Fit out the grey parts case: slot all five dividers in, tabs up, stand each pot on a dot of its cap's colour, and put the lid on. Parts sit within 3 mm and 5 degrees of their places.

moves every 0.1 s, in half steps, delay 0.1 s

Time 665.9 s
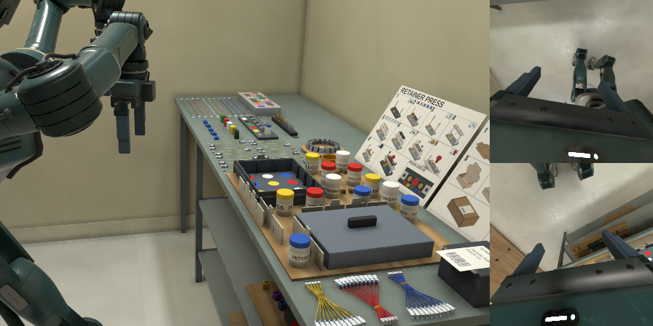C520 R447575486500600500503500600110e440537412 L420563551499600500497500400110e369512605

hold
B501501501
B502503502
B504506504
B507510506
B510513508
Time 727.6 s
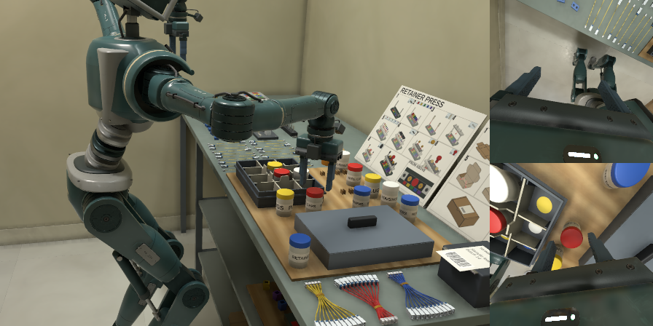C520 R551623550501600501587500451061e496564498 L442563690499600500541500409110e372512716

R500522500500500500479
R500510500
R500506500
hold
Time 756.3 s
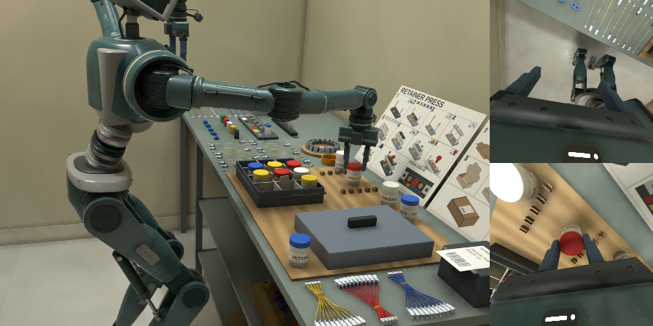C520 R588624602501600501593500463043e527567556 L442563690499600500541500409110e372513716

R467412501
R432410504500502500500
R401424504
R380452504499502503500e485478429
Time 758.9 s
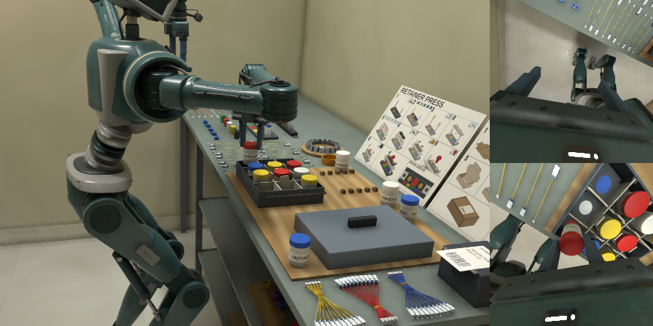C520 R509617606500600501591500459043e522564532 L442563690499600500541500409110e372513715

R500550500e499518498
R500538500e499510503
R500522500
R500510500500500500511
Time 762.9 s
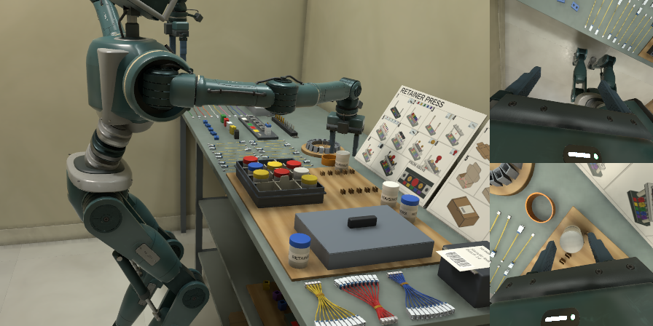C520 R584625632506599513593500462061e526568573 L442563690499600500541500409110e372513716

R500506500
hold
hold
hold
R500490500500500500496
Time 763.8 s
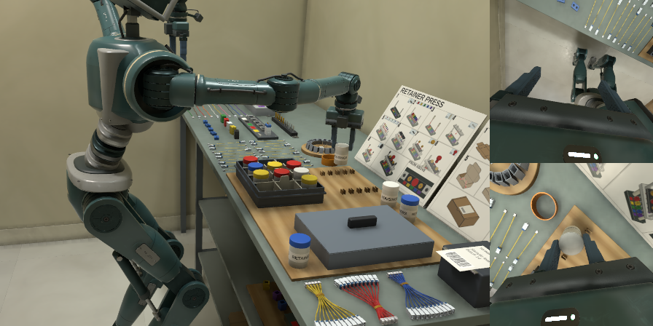C520 R581614631506599513593499462044e527563568 L442563690499600500541500409110e372513716

R419430470
R399450462501502502500
R384472459
R372490454499502503500
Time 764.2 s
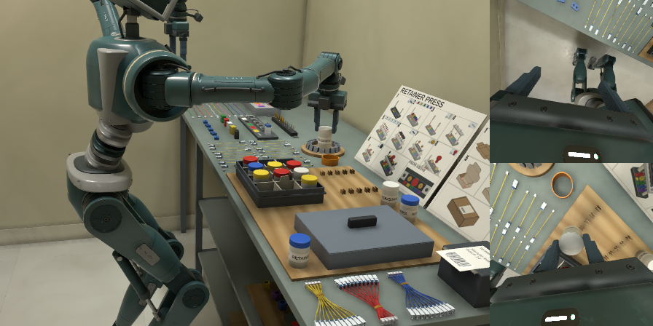C520 R564603625507599514592499461044e527559553 L442563690499600500541500409110e372513716

R370498453499504503500
R373500455
R381500458499502503500e480494440
R400506464499502503500
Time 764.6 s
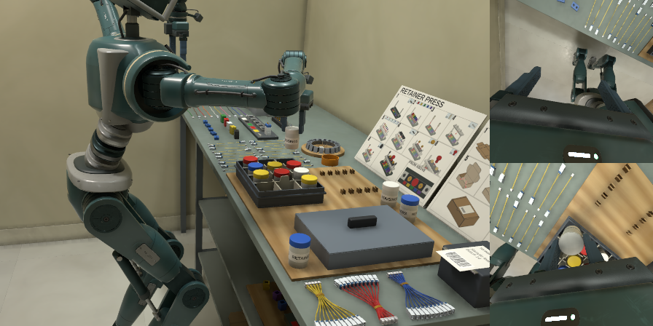C520 R534602614507599514591499459044e522559532 L442563690499600500541500409110e372513716

R426514475
R454518486
R478516493
R493512499
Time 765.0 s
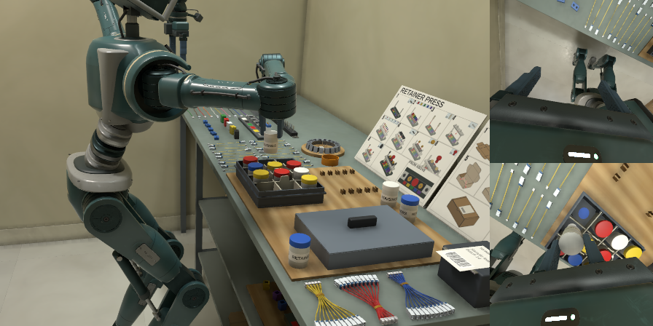C520 R523605610506599513591500459044e520559528 L442563690499600500541500409110e372513716

hold
R500502500
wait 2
R500506500
R502516499
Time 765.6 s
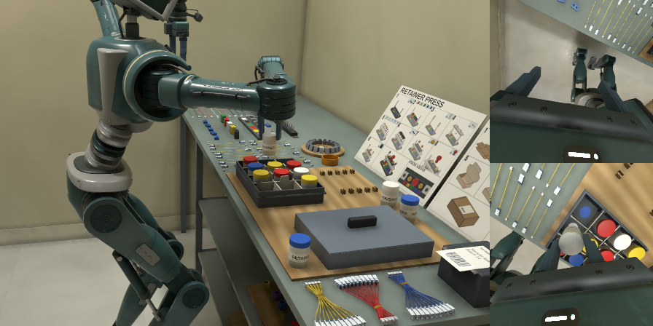C520 R523606610506599513591500459044e520560528 L442563690499600500541500409110e372513716

R502532499
R500548500
R498556501
R500558500
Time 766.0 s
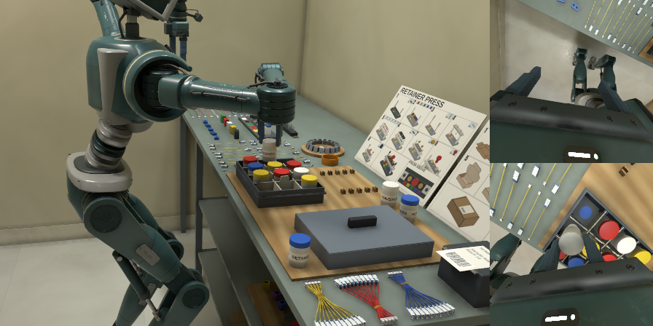C520 R523613610506599513591500459044e520563527 L442563690499600500541500409110e372513716

R500548500
R500536500
R500522500
R500510500500500500510
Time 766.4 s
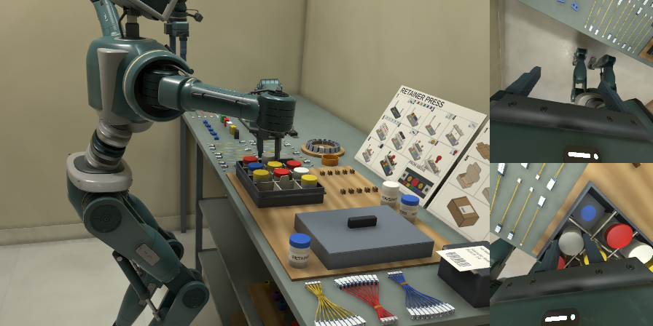C520 R523624610506599513591500459044e520567527 L442563690499600500541500409110e372513716

hold
R500502500
hold
hold
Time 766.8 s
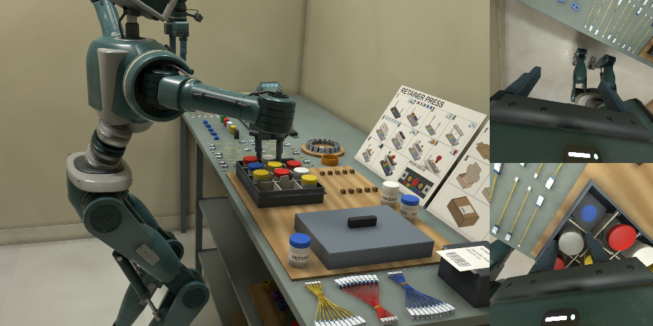C520 R523625610506599513591500459054e520568527 L442563690499600500541500409110e372513716

hold
R500484500
R502466499500502500507
R505450497e500474496
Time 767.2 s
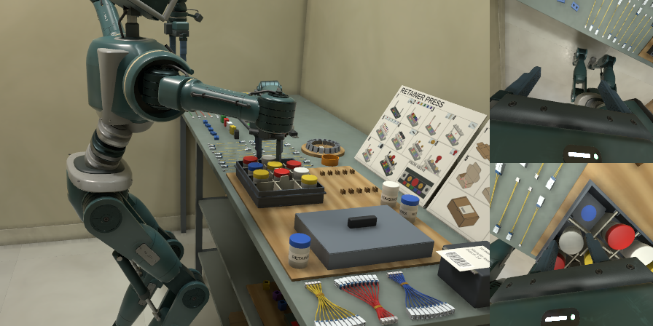C520 R523622610506599513591500458054e520567527 L442563690499600500541500409110e372513716

R514444493500506500500e498472492
R543460478500520500500e493480481
R575482461500534500500
R601496447500544500500
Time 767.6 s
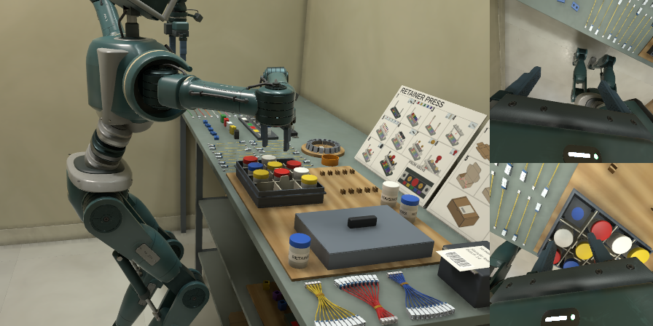C520 R529613607507599513586500449061e519563525 L442563690499600500541500409110e372513716

R619498438500550500500
R623500434499554498500
R624502435499554498500
R626502434499556498500
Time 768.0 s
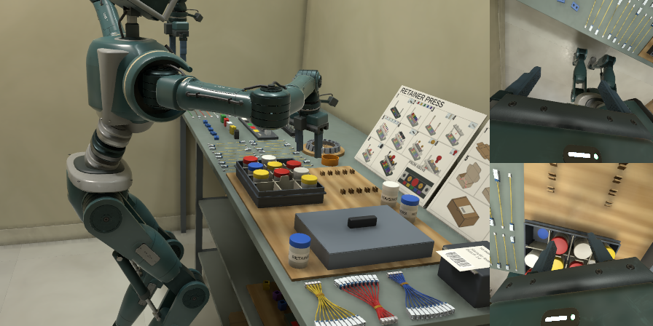C520 R554613593511599509561500421061e516563520 L442563690499600500541500409110e372513716

R624502435500554500500
R625500433499554498500e517494529
R622500435499554498500e522492543
R614500441499550498500e526496554
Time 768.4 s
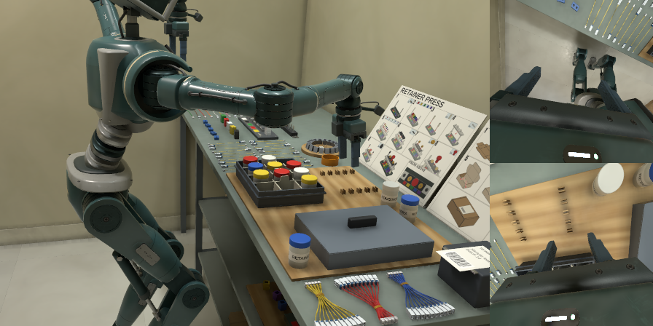C520 R581613579514599504525501403061e518563524 L442563690499600500541500409110e372513716

R606502447499546498500e528498567
R586504457499538498500
R567508468499530498500
R542512481499518498500
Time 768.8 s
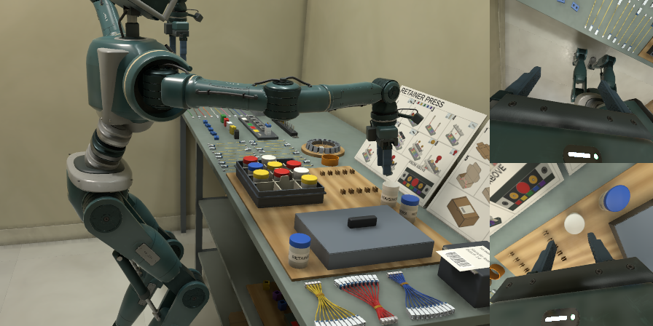C520 R601613568514599500493501400061e524562537 L442563690499600500541500409110e372512716

R519514493
R506510499499502498500
R503506501
hold
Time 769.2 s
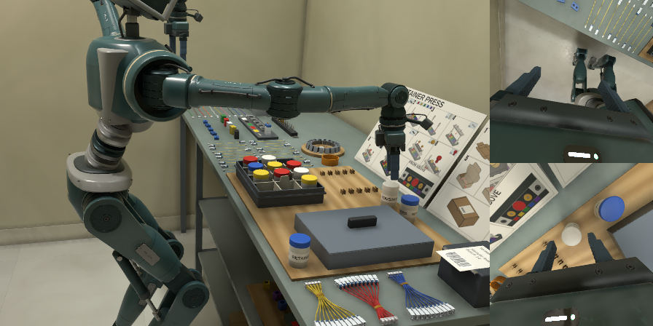C520 R605616566514599499487501401061e525563544 L442563690499600500541500409110e372512716

hold
hold
R501508502
R502520504498500501500
R501536502
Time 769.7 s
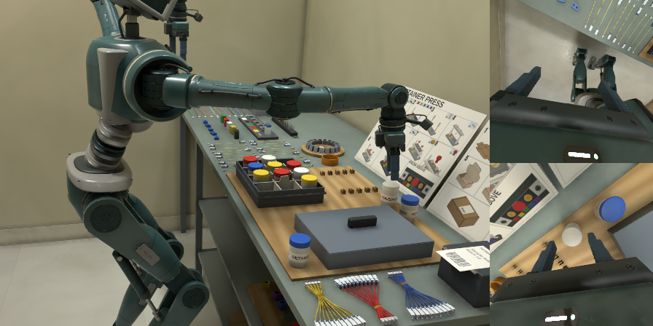C520 R605617566514599499487501401061e525563544 L442563690499600500541500409110e372512716

R500544500
R500536500
R500522500500500500479
R500510500
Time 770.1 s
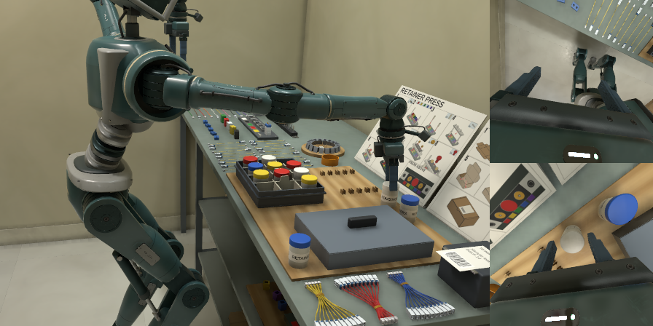C520 R606625566514599498487500401061e526567546 L442563690499600500541500409110e372512716

hold
R500502500
hold
hold
R500488500
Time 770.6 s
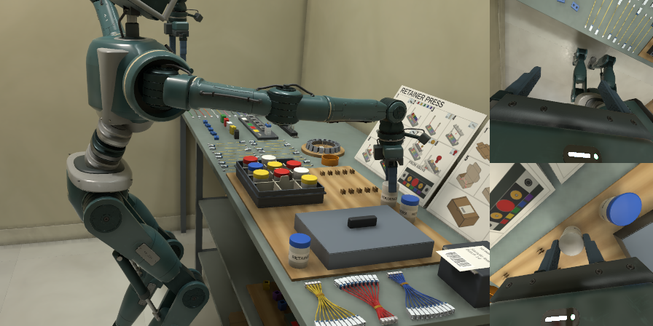C520 R606626566514599498487500401044e526567546 L442563690499600500541500409110e372512716

R496468502
R482434500502504499500
R462408500500508500500
R436416497500512500500
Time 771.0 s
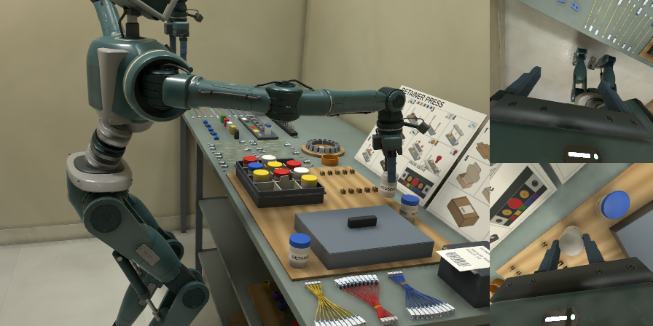C520 R602613567514599498485500401044e524562538 L442563690499600500541500409110e372512716

R417438500500516500500
R402454499501520502500
R385472499501522502500
R368488499501526502500
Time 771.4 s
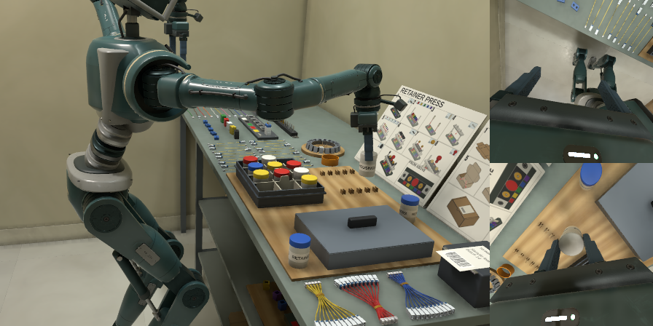C520 R581603566515599496472501404044e516559520 L442563690499600500541500409110e372512716

R360496499501528502500
R356500500501528502500
R360502500499526503500
R374502500499524503500
